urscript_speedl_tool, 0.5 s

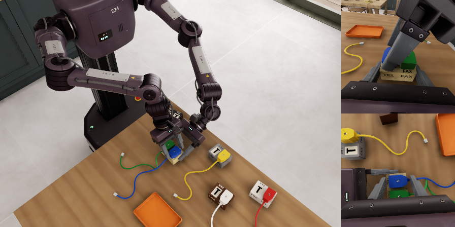R -11 955 549, 25 92 -30, -76 0 -65, 58. L -12 995 571, -69 42 -59, -65 0 76, 75. Camera 1816, -2 80 60, 100 2 0

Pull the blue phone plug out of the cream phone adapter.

speedl(in_tool([0.001, 0.001, 0.001, 0.00, 0.00, 0.00]), a=5) # right
rq_move(177) # right
speedl(in_tool([0.000, 0.000, 0.000, 0.00, 0.00, 0.00]), a=5) # left
rq_move(105) # left
